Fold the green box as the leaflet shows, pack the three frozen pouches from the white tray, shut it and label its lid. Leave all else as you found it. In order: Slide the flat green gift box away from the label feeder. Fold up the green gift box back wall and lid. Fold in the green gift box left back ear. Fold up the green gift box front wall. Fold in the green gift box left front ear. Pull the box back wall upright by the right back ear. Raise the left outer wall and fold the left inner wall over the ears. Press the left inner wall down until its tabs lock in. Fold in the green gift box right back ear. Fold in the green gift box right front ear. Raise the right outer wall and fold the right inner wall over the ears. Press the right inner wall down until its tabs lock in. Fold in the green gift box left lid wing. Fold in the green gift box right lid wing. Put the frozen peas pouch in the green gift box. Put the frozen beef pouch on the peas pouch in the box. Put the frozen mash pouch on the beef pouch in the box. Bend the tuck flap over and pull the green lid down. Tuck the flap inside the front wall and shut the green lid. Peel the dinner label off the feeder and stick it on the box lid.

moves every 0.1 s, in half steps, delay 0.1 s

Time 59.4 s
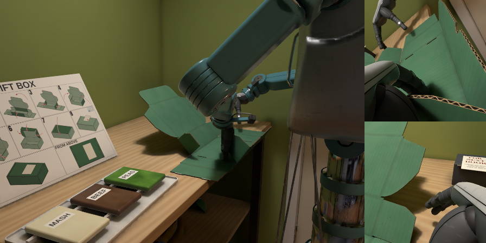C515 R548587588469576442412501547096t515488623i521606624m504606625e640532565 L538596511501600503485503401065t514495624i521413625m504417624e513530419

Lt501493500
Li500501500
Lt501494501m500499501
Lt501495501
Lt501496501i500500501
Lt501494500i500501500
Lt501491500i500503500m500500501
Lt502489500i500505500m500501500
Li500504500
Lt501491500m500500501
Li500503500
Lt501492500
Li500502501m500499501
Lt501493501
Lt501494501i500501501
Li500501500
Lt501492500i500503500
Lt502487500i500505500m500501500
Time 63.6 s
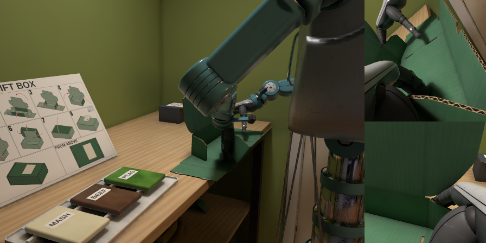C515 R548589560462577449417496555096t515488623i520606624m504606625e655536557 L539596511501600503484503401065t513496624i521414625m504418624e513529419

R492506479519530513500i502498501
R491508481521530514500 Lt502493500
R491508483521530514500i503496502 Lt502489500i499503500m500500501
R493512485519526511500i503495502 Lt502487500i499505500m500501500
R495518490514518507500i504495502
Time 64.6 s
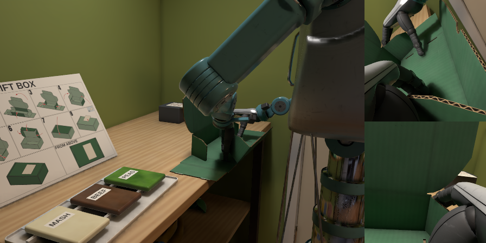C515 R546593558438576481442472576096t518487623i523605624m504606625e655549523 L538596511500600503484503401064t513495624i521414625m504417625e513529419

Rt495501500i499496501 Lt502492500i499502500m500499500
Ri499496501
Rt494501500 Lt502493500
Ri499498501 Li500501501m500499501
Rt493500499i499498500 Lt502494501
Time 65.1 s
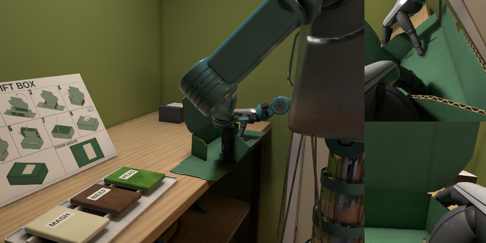C515 R546593558439577480441473576096t518488623i522604625m504606625e655550523 L539596511500600503484503401065t513495624i521413625m504417624e513529419

Lt502495501
Rt493501499i499496501
Rt492501499i499494502 Lt502493500i500502500
Rt491501499i500493502 Lt502489500i500505500m500501500
Lt502487500
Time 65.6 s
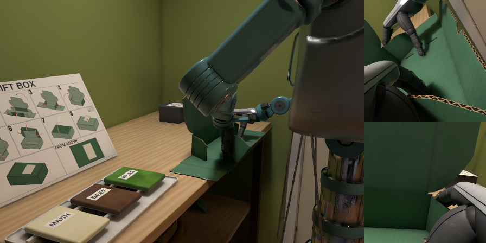C515 R546593557439577480441473576096t517488622i520603625m504606625e655550523 L538596511501600503484503401064t513495624i521414626m504417625e513529419

Rt495502500i500493502 Lt502488500
Rt491503500 Lt502489500
Rt496503500i501493502 Li499504500
Rt495504500 Lt502490500
Rt490506500i501492502 Lt502491500
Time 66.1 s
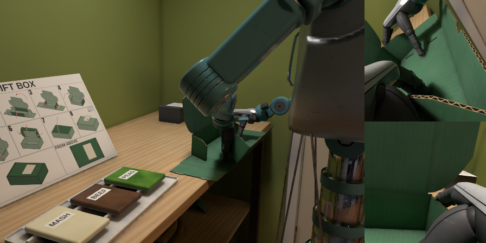C515 R546593558438576481442472577096t518488622i521601625m504606625e655550522 L539596511501600503484503401064t513495624i521414625m504417625e513529419

Rt491506501 L496512494i500503500m500500501
Rt493505501i500491502 L492474495t502498501i500497501m500493501
Rt494505500 L488428497t502510501i500487501m500486501
Ri500491502 L486394501t501517500i500483500m500480500e460456497
Ri500491502 L489396491500500502500t501518498m500484500e463454491
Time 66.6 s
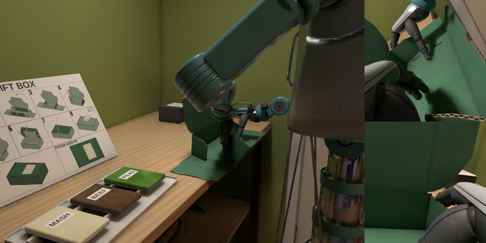C515 R545593558439577481442473577096t519487622i521599626m504606625e655550522 L537587510500600501485501401079t515499625i521404627m504406626e511527418

L489422459503502510500i500494498
Ri501491502 L490454425509504519500t500505499
Rt493506501 L492482399512506525500
L492496389512508527500
L493502385512508529500i500497499
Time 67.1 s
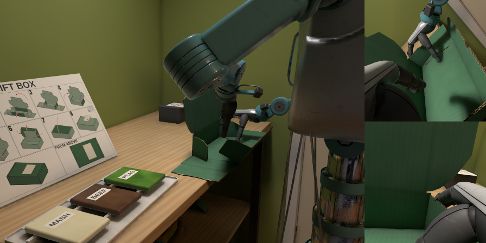C515 R545593557439577481442473577096t520487621i521597626m504606625e655550522 L534572494485599508481506402096t515513623i521397625m504394626e506518403

Ri500494501 L492504389512506529500
L494512395514504531500
L499526410516504531500
Ri500496501 L509548433516502533500
L516566451517500535500e549526468
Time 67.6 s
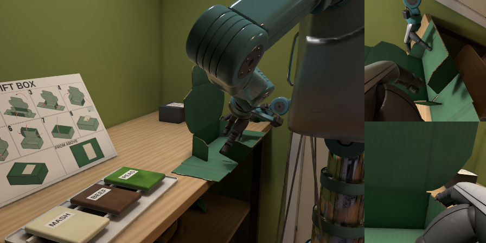C515 R545594557439577480442473577096t520487621i521596626m504606625e655550522 L533575467460589522475512404096t515513623i521395624m504394626e516508374

L519572463519500536500
L519574465519500536500
L519574467519500534500
Ri501496501 L516574473519500534500
R502520496 L509576485518500527500
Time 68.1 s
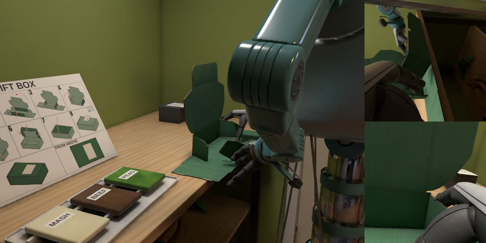C515 R545594557439577480442473577096t520487621i521597626m504606625e655550522 L537593458435568535470520407096t515513623i521395624m504394626e530518369

L498576496514500521500
L485570507511500517500
Ri500496501 L475556516507498513500
L462530523
Ri500496500 L454506525
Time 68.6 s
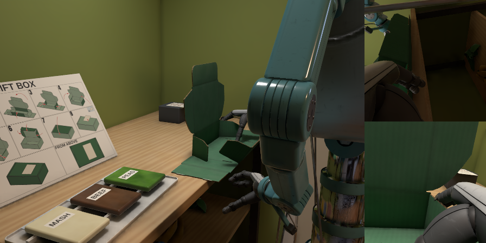C515 R546594557439577480442473577096t520487621i521598626m504606625e655550522 L532610460425551541467525409096t515513623i521395624m504394626e538533379

Ri500496500 L464480519
Ri500497501 L479460510502500498500
Ri500495502 L489448507512504495500
Ri500492502 L495444510519508487500m499498499
Ri501492502 L497442514511514481500m498498499
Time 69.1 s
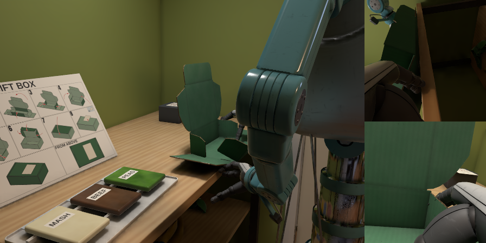C515 R545594558439577480442474577096t522487621i520601625m504606625e655550522 L527602463427551545466530411096t515513623i521395624m506395626e534529377

Rt490506501 L497442518502522476500m497497499
Ri502494501 L496448520494528475500m497497499
L494456520488530479500m498497499
L492464519483530481500
L490468521483530483500
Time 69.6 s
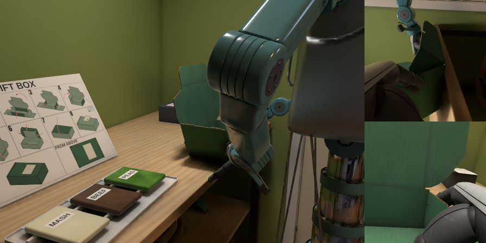C515 R546594557439577480442473577096t523487622i521598626m504606625e655550521 L527588468452567556452534419096t515513623i521395624m503394625e521513372

L484472521487526487500
Ri501495501 L476476520491518491500
Ri501494501 L468482520494510496500
L466486519m500498500
L479492512
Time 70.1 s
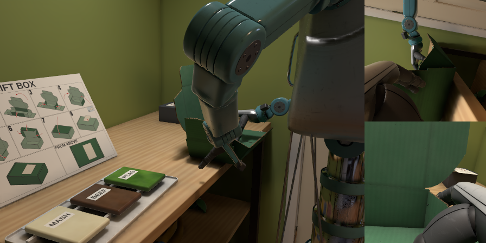C515 R546594557439577480442474577096t523487622i521598626m504606625e655550521 L522583473465575557443531424096t515512623i521395624m503393625e515507374

Ri501494502 L492498505
Ri501493502
hold
hold
L500500500500498498500m501500500
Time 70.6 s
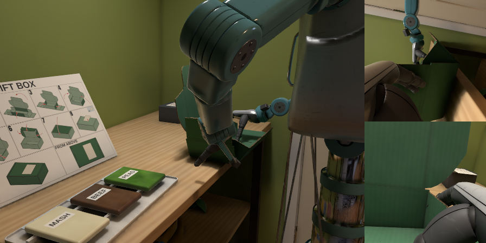C515 R546594557438576481442473577096t523487622i521597626m504606625e655550521 L520582474465575557443531424096t515512623i521395624m504392625e513506375

R502518496i502494501 L504504498505488488500
R502520496 L508508497511478481500
R502522496 L510510497514474477500
R500522496i501494501 L512508497514474475500m499500500
Ri501495501 L512508497514474475500
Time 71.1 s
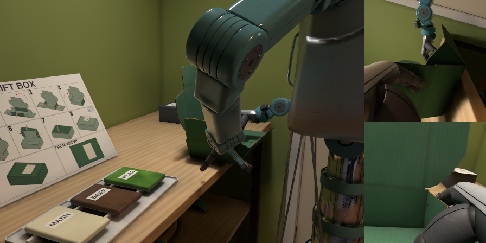C515 R546594557438576480442473577096t523487621i521597626m504606625e655550522 L523584473467575558463546419096t515512623i521395624m505393625e516510374

L514508497514474475500
L514508499514474477500
L514506501514472477500
Ri500496501 L516504503516472475500
L516504503516474475500i500498499
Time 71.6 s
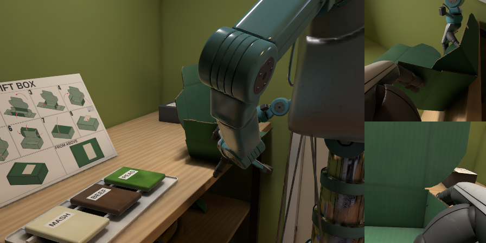C515 R546594557439576480442473577096t523487621i521597626m504606625e655550522 L526585473469574560492561421096t515512623i521396625m504393625e520515374

L516504505514474477500
Ri500495501 L515502507514474477500i500497499
L515502507514474475500i500495498e519526510
L515500507514474475500i501494498e519526511
Ri501495501 L515500509514474475500i501494498
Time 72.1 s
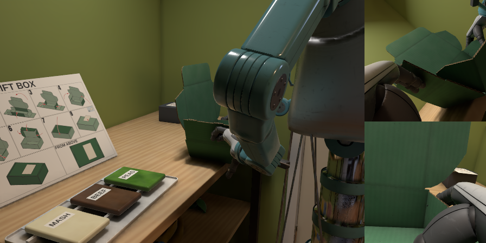C515 R545594557439576480442473577096t523487621i521597626m504606625e655550522 L531586474471572563525569432096t515512623i520397625m504393625e526522376

L515498509514474477500
L515498511514474477500
L513496511516474477500
Ri501496501 L513496513516472475500
L513494513514472475500
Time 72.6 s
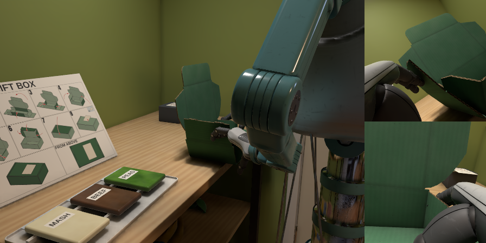C515 R545594557439576480442473577096t523487621i521597626m504606625e655550522 L535585477471570566554568451096t515512623i521392623m504393625e533529378

L513492513514474475500i501500500
Ri501496501 L513492513514474477500
Ri501497501 L511492515514474477500i501500500
L509490517514474477500i501500500
Ri501497500 L511490519512476479500
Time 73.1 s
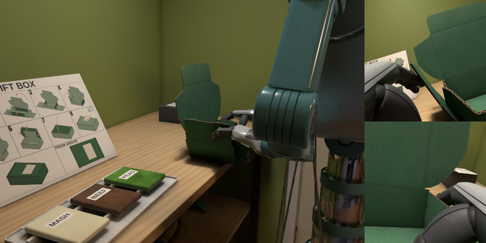C515 R546594557439576480442473577096t523487622i521598626m504606625e655550522 L538583480470567568578558476096t515512623i521393624m504393625e542536382

L512488523511480481500i501500500
Ri501498500 L518486533507488488500
Ri500496502 L519484544e518522533
Ri500495502 L505488544e503518534
Ri501495501 L487494539
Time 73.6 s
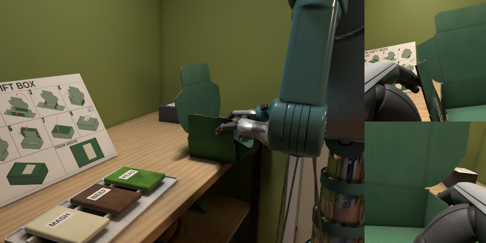C515 R546594557439577480442474577096t523487622i521599626m504606625e655550522 L542579488469566568586550490096t515512623i521394624m504393625e549542388

Ri501496500 L479500539498504506500
Ri501498500 L481502541493508512500i500501500
Ri501498501 L489504539489514513500
Ri501496501 L496506532485520513500t500498501
Ri501497501 L500508526483528511500
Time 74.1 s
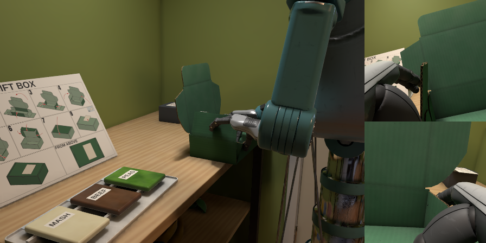C515 R546594557439577480442474577096t523488622i521599626m504606625e655550522 L539579498469568566580556479096t515514622i520394624m504393625e546545396

Ri501497500 L502508524479530508500i501501500
Ri501498500 L502508526474530502500t501497501i502502501
L502508526470528500500t501497501i502505502
L500510522468524498500i502507502e458488519
Ri501497501 L499512516466520497500e458488525
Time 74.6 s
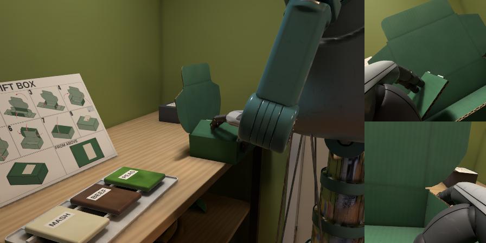C515 R546594557439577480442474577096t523488622i521598626m504606625e655550522 L539582504482582555570550448096t515513623i521396624m504393625e537542398

L497512510464516493500t500497501i502506502m501501500
Ri501496501 L496510504465512489500i501507502
L496502500463506485500i500507502
L498492500463502483500i499498499
Ri501496501 L500488500463500481500t499499500i499491498
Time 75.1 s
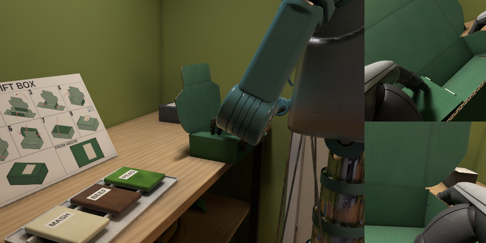C515 R546594557439577480442474577096t524487622i521598626m504606625e655550522 L539583504493595531568528432096t516511623i522405627m505392625e530540404

L500488502463498479500i499490498m500503501
Ri501495501 L498488502463498479500t499501500
L498490502465498481500t500502499m499505501e480492555
L498496502477500488500
Lm498506501
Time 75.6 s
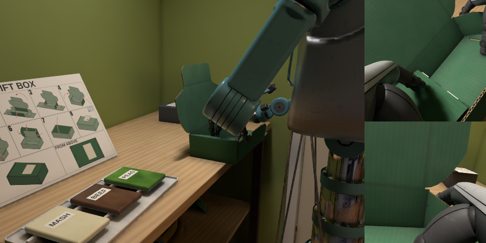C515 R545594557439577480442474577096t524487622i521597626m504606625e655550522 L540579504508600502570496429096t515512623i521396625m505391625e525539416

Lm498507501
Ri501495501 L500504498
hold
Lm499506501
R502512500
R503498508 Lm499505501
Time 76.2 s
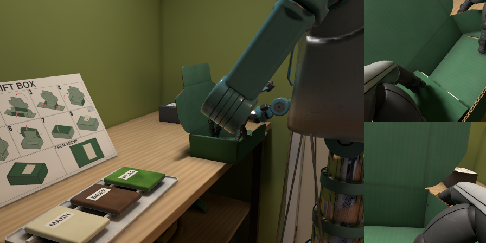C515 R545594557439577480442474577096t524487622i521597626m504606625e655550522 L540579504509600500570494429096t515512623i521396625m504394625e524538418

R505480516508498497500 Lm499504501
R509466519509498491500i500496501 Lm499504501
R511458517509498483500t499499501 Lm500503501
R515458513510498473500t504496501i500507499 Lm500502501
R515458511513498467500t503496500i500512497
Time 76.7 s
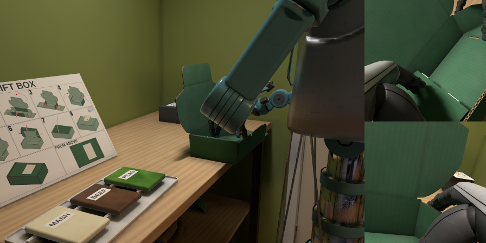C515 R547588561445582483439475575092t513492623i521592627m504606625e655550523 L540579504509600500570494429096t515512623i521396625m504396625e524539418

R515458509513500465500t499498500i500512497 Lm500501501
R516462501513496467500t499499500
R519466489512490469500i500504499
R522474474512484471500 Lm500500501
R523482460512478475500
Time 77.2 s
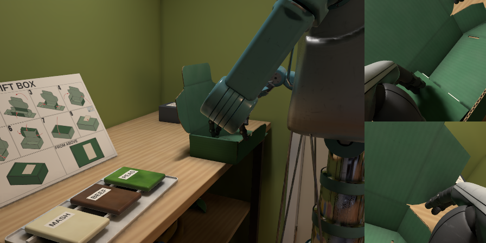C515 R554578561475596492429487569096t515488623i521606624m504606625e651550526 L540579504509600500570494429096t515512623i521396625m504396626e524538418

R512494449512476479500 Lm500499500
R491512439510476481500i500499500
R467528433508480481500e462506499
R449542428505484482500e447504510
R450552442503488486500e452500518 Lm500499499
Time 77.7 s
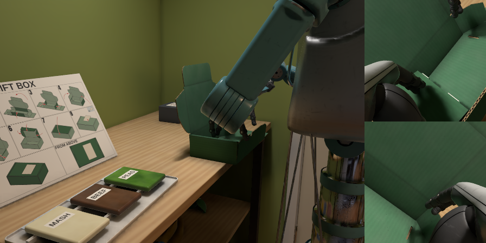C515 R554579548493600498416495554096t515488623i521605624m504606625e648550527 L540579503509600500570493429096t515512623i521396625m504395626e524539418

R469560466e474496522
R487562485500496498500e495496514
R498560496e504500500 Lm500498500
R500548500e504502494
R500534500e502502496
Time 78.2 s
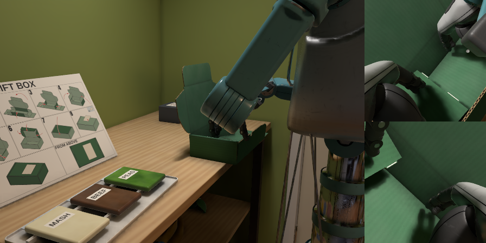C515 R547595539500600500413500549096t515488623i521605624m504606625e642550530 L540579503509600500570493429096t515512623i521396625m504394625e524539418

R500522500e500500498
Rm501502500
Rm501503501
hold
Rm502504501
Rm502505501 L496502502498498498500
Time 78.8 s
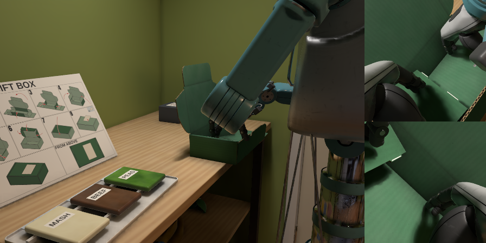C515 R546597540497600501413497549096t515487623i521605624m503604625e642550529 L540579503509600500570493429096t515512623i521396625m504393625e524539418

L490500505487494491500
L483496509477492484500
Rm502506500 L479494510471490480500
Rt500501500 L477496510470490478500m498499500
Rm501507500 L477502506470492476500
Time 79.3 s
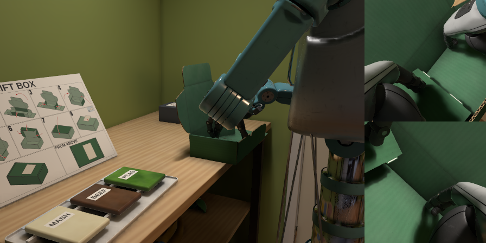C515 R547597540497600502413496549096t515487623i521605624m504604625e642550529 L538578504519597488572478434096t515512623i521396625m506394625e523538425

L478508504472496476500m496498500
L479516510474496474500
Rt500502501m501506500 L485524519476494474500
L490532521482492479500
L492534519487494485500e500488530
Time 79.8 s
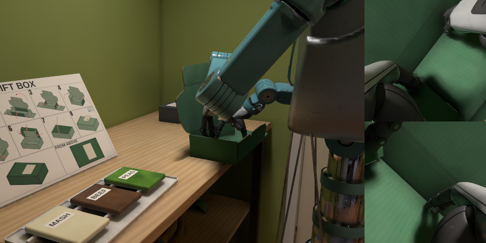C515 R547597539497600502413496549096t515487623i521605624m504606625e642550529 L535579506541585467566447446096t515512623i521396625m504394625e523535437

L492534505493496491500m498498500e489488511
Rm501505500 L488528493e486492493
R506520502 L487518485m499498500
R506522504 L485506483
R508522507t500502500m501503500 L486502479
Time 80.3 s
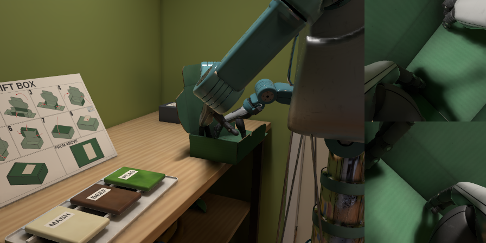C515 R547597540497600501413497549096t516488623i521605624m505608625e642550529 L534585507548580463562440450096t515512623i521396625m505394626e521533438

R508524507 L484498479
R509526509 L482498477m495500500
R511526511t498503501m498501501 L480498478m494502500
R513528513t497503501 L480496478
R513528513t495504500m497500501 L480496478m490506501
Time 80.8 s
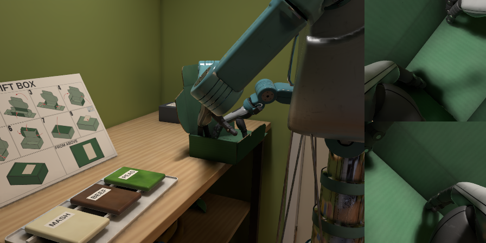C515 R547597540497600500413497549096t518487623i521605624m507609625e643550530 L532584503548580464561440448096t515512623i522396625m511389625e520533435

Rm497499501 Lm489507501
Rt493505500m496498501 Lm489508501
Rt492507501 L488502493m489509501
R511530511500502494500t491508501m495496502 Lm489510501
Rt490508501m495495502 Lm489511501
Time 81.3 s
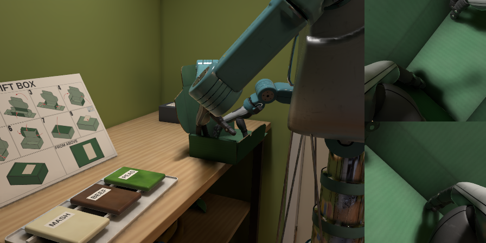C515 R547597540497600500413497549096t520487622i521605624m507610624e643550531 L531583501549579463561439449096t515512623i521396625m508389624e519533433

Rt490508501m494495502 Lm489512501
Rt489507501m494494502 Lm490511501
Rm493493502 Lm490511501
Rt489507500m493492502 Lm491511501
Lm491512501
Rt490507500m494491502
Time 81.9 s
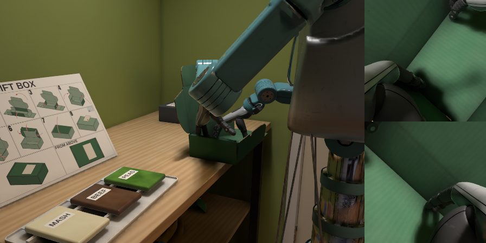C515 R547597540497600500413497549096t516487622i521605624m505610624e643550530 L531583501549579463560439448096t515512623i521396625m504392625e519533433

hold
Rm495490503 Lm492512501
Rm495490503 Lm492513501
Rm495489503
Rt493506501
Lm492513501
Rm496489502
R515530509t494507501
hold
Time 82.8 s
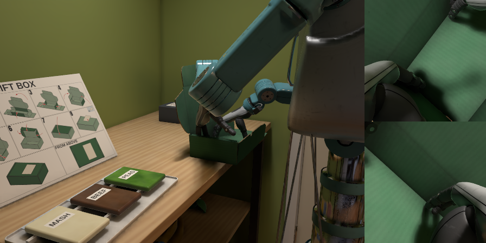C515 R546597541496600500413496548096t513487622i521605624m503607625e643550530 L531583501549579463560439448096t515512623i521396625m504394625e519533433

Rt495507501m497490502
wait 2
Rt496506501
hold
Rm497490502
Rt496506501
Rt497506501m498490502 Lm493511500
hold
L488502495498494506500m493510500
R514528505 L490506501501496510500
R512528503 L492512505503498514500
R510526501t497506501 L492514503503496514500m493507500
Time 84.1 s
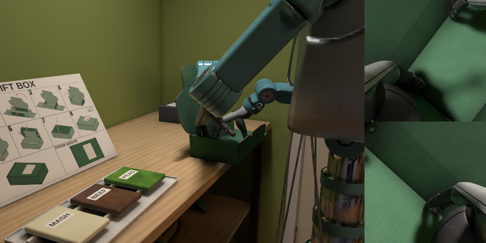C515 R547597541496600501413497548096t514487622i521605624m504607625e643550531 L531584502547581465561442447096t515512623i521396625m503398626e519533433

R510526501 L490516497503496512500m495503500
R510526501 L490516495503496510500m495499500
L490518493501494508500m495496500
Rt499505501m499489502 L490520493499494508500m495493500
L490522493m495490499
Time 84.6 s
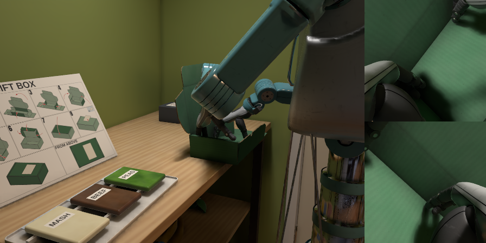C515 R547597540497600501413497549096t513488622i521605624m503607625e642550530 L530587503541586469566448445096t516515622i521396625m501405626e520534431

Rt500505501 Lt499496502m496489499
L493514491500496504500m496489498
Rt501505501m500489502 Lt496493502m497490498
Lt495492501m497491498
Rt501505501m500488502 Lt494492502m498492499
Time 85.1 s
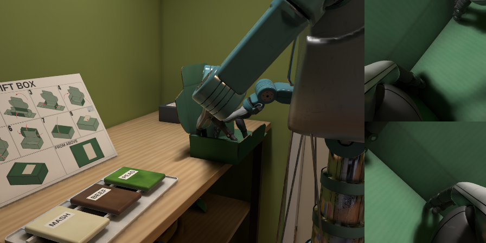C515 R547597541497600501413497549096t514488622i521605624m504607625e642550530 L530588503541586470567449446096t519516621i521396625m501394625e520535431

Rt501505501 L490510493t493491502m498493499
Lt492490502m499494499
Rt501505501 Lt492489503m500494499
Lt491489503m500494499
Rt502505501 Lt490489503m500494499
Lt489488502m500494498
